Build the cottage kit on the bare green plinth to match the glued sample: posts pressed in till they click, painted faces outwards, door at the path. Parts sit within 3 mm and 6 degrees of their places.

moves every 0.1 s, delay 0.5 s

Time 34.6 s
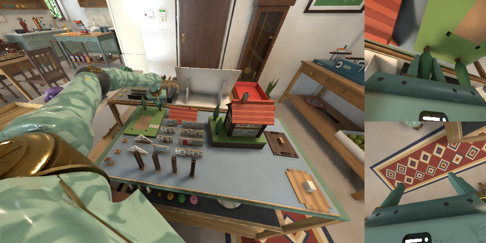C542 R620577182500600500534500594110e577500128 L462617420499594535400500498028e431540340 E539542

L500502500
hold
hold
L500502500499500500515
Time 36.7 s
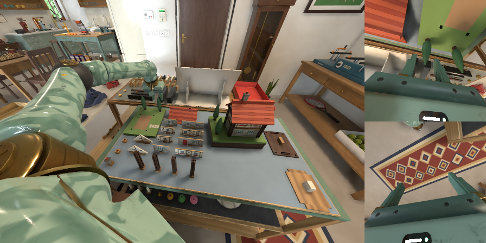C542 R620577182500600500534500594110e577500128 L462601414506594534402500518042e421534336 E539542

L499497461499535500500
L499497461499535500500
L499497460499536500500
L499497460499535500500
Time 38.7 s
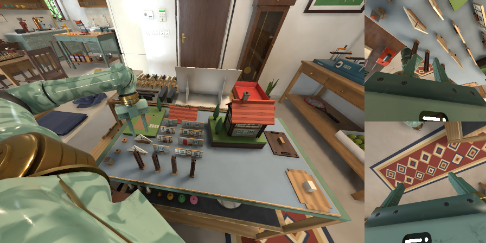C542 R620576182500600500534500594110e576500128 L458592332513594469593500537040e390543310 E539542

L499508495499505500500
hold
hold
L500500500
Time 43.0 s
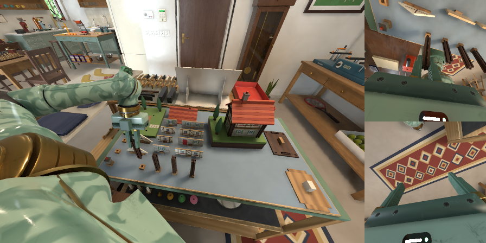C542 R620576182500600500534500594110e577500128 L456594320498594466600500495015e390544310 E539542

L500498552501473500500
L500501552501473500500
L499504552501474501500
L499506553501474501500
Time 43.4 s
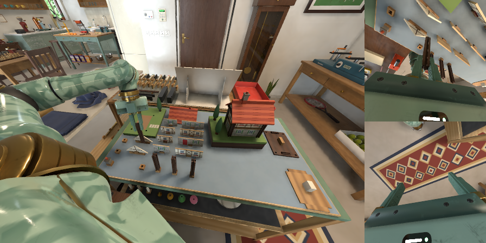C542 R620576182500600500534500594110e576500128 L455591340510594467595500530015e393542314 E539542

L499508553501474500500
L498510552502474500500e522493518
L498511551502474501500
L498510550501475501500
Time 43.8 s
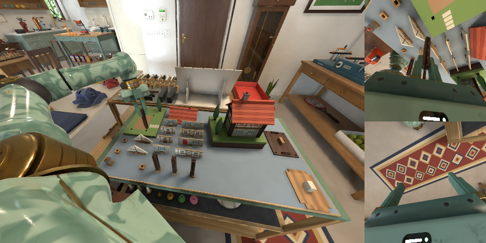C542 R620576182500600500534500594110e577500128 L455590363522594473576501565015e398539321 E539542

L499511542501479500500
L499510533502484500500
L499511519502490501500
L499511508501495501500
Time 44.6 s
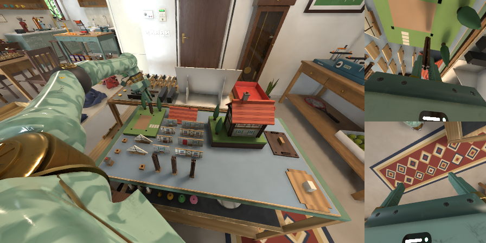C542 R620576182500600500534500594110e576500128 L454598403534594493518501598015e421537336 E539542

hold
L502501499
L503503498
L502505498
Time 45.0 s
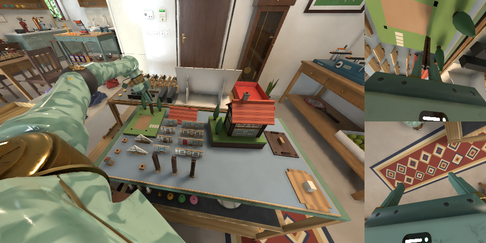C542 R620576182500600500534500594110e576500128 L454601406533594496513500599015e423538337 E539542

L500506499
L500507500
L500507500
L500506499
L500506499
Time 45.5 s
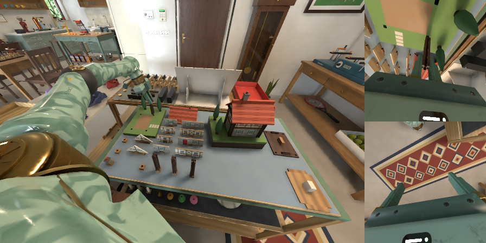C542 R620576182500600500534500594110e576500128 L454602405533594496513500599015e423538337 E539542

L499506500e501506501
L499505500e500508500
hold
L499505500
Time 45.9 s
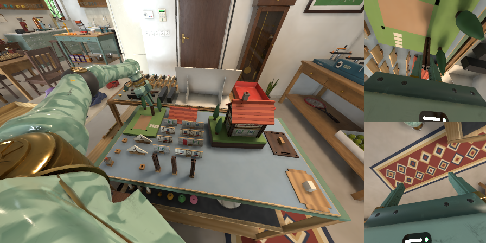C542 R620576182500600500534500594110e576500128 L454605405533594495513500599015e423540337 E539542

hold
hold
L499502500
L499500500
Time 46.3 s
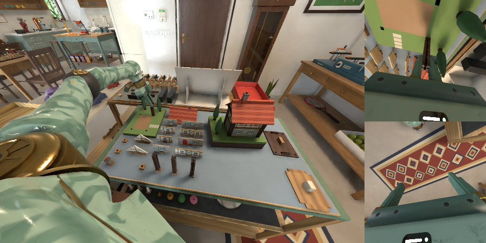C542 R620576182500600500534500594110e576500128 L455606405533594496513500599015e423542338 E539542

hold
L499499500
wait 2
L499499500500500500514
L499499500500500500513
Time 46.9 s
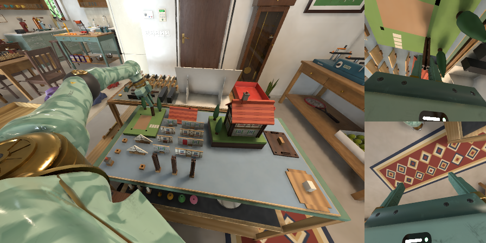C542 R620576182500600500534500594110e576500128 L455606405533594495513500599015e423542337 E539542

hold
hold
L500496499
L500490499
L500482500
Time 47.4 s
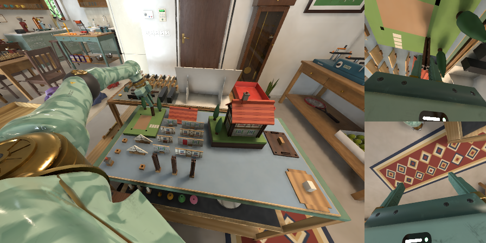C542 R620576182500600500534500594110e576500128 L454606405533594495513500599029e423542337 E539542

L500472500
L501472495500502500500
L502480486500506500500
L505489474500512500504
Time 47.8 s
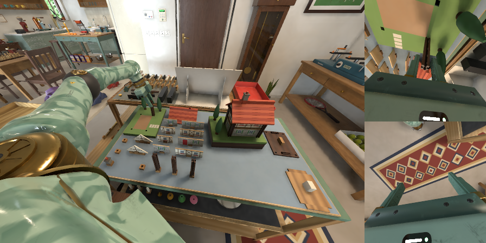C542 R620576182500600500534500594110e576500128 L454605405533594495513500599028e423541337 E539542

L509495462500518500500
L511498453499523500500
L512499447499527500500
L512499445499528500500
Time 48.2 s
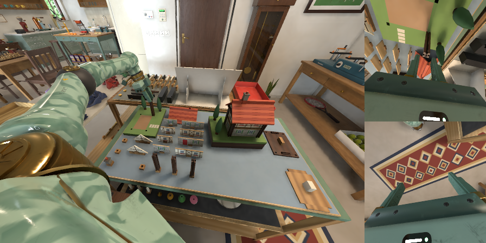C542 R620576182500600500534500594110e576500128 L455596404533594495514500599028e421538336 E539542

L512499444499528500500
L511499444499527500500
L511499444499528500500
L512499444498528500500
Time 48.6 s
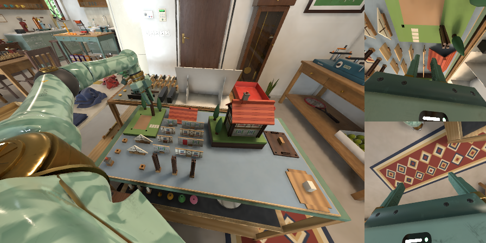C542 R620576182500600500534500594110e577500128 L458593390531594488538500593030e411538331 E539542

L512499445498528500505
L511499445498528500503
L511499445499528500500
L511499445499527500500
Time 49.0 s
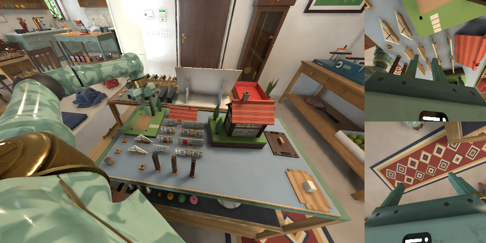C542 R620576182500600500534500594110e577500128 L463592366523595477571500570032e403539324 E539542

L511499446498527500500
L510499452498524500500
L508500460498520500500e510495510
L505503472499514500505
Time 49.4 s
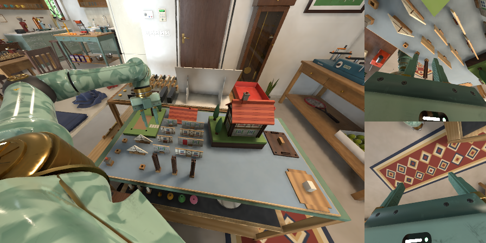C542 R620576182500600500534500594110e577500128 L468592343511594469593500536035e400539322 E539542

L503508484499508499500
L501509493499503499497
L500504498499501500500
hold
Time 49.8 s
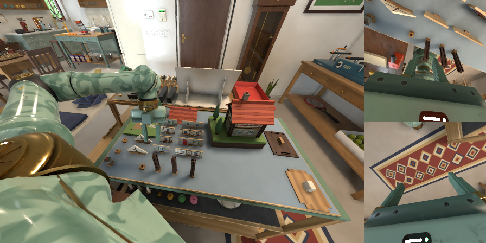C542 R620576182500600500534500594110e577500128 L473591321499594467600501498035e403539325 E539542

hold
hold
L500500500
hold
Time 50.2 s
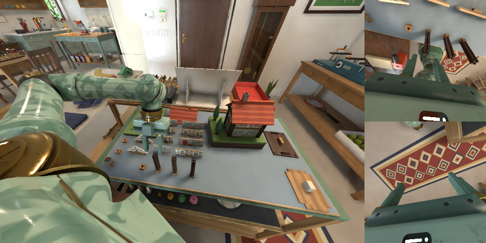C542 R620577183500600500534500594110e577500128 L475594313495594466599500485039e405539327 E539542

hold
L500505498
L499512496500500500496
L499521497
L499526499
L499523499
L499516499
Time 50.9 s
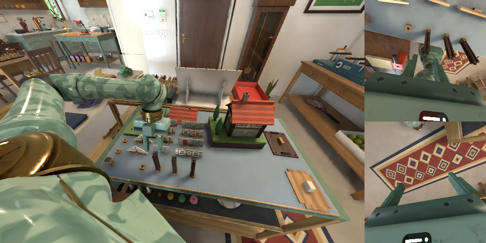C542 R621577182500600500534500594110e577500128 L475595313494594466599500484038e405539327 E539542

L500508500
L500502500500500500503
hold
L500499500500500500497
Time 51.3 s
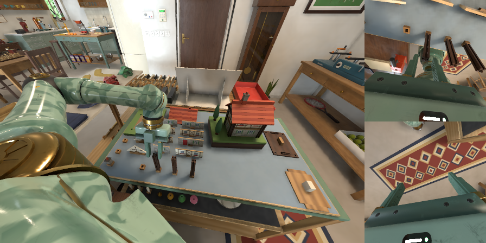C542 R621577182500600500534500594110e577500128 L474603312494594466599500484034e406541327 E539542

L500499500500500500463
hold
L500500500
hold
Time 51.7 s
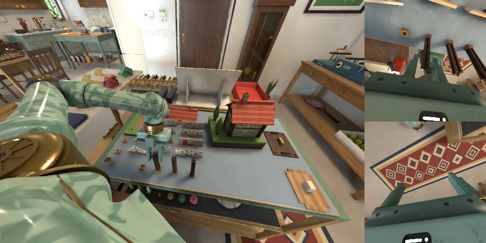C542 R621577182500600500534500594110e577500128 L474607312494594466599500484035e406542328 E539542

L500499500
L500496500
L500491500
L500485500
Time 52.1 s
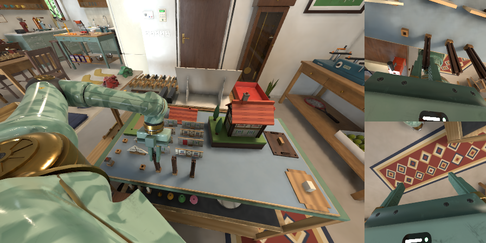C542 R621577182500600500534500594110e577500128 L474607312494594466599500484015e406542328 E539542

L500481500
L499483499
L499488499
L500494500
hold
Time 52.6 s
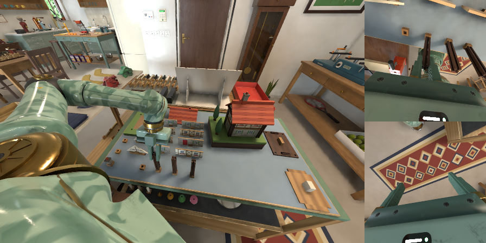C542 R621577182500600500534500594110e577500128 L474605312494594466599500484015e406541328 E539542

hold
hold
L499494501500499500500
L498489503500496499500
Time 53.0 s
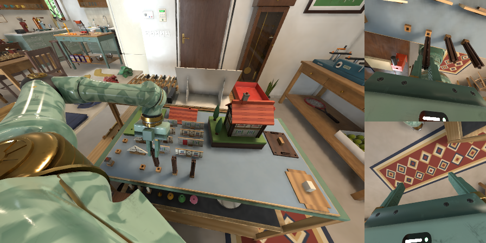C542 R621577182500600500534500594110e577500128 L474598312494594466599500484015e405540327 E539542

L495489511500489500500
L492491520500481500500
L489492528500473500500
L487492533500468500500
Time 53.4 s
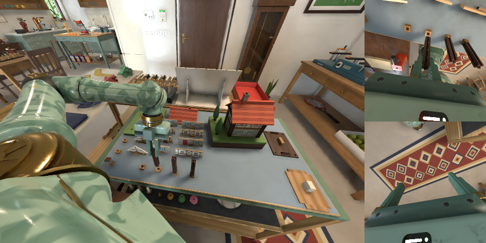C542 R621577182500600500534500594110e577500128 L474598312494594466599500484015e406540327 E539542

L486492534500467500500
L487492534501467500500
L487493535501466501500
L486495536500466500500
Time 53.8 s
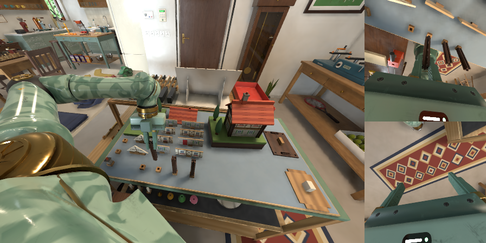C542 R620577182500600500534500594110e577500128 L472594318502594465600500506015e401539323 E539542

L486497536500466500500
L485498536501467500500
L485499536501467500500e494504494
L485501537500467500500
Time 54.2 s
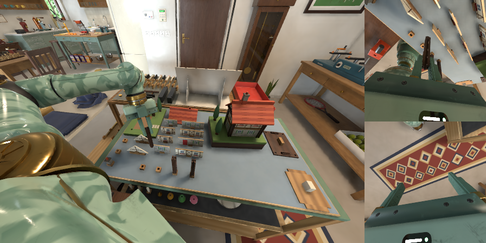C542 R621577182500600500534500594110e577500128 L466590333518594471585500553015e393540315 E539542

L485503537500466500500
L485504536501466500500
L484505536501467501500
L484506537501467501500
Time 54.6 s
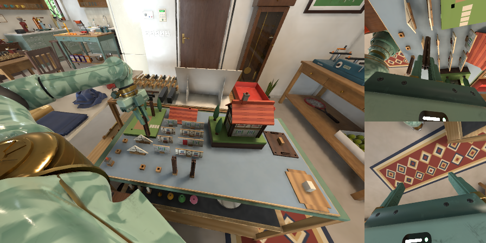C542 R621577182500600500534500594110e577500128 L460589349530594483549500587015e390540310 E539542

L484506537501466500500
L484505536501467500500
L483505536500467500500
L483506536500466500500
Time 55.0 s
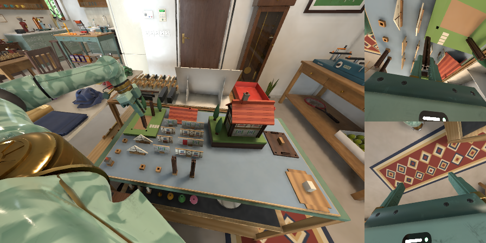C542 R620576182500600500534500594110e577500128 L453590365535594499500501600015e389540309 E539542

L483506536501466501500
L483506536501467501500
L482506536501466500500
L482506535501467500500
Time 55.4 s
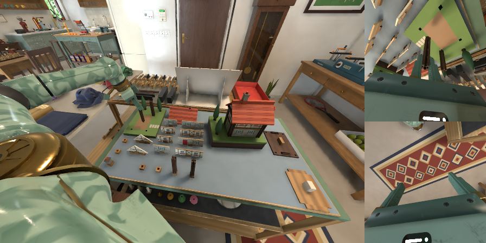C542 R620577182500600500534500594110e577500128 L446593381530594516452501588015e390540311 E539542

L485506531500471501500
L488506525500476501500
L493508515501485501500
L497510506501493500500
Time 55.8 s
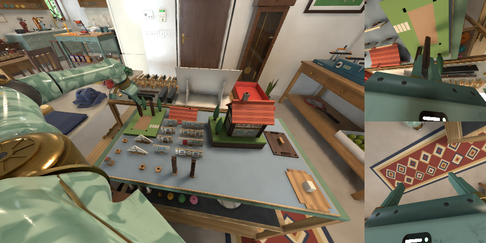C542 R620577182500600500534500594110e577500128 L438596396519594528416501554015e394540316 E539542

L499507501
L500502500
hold
hold
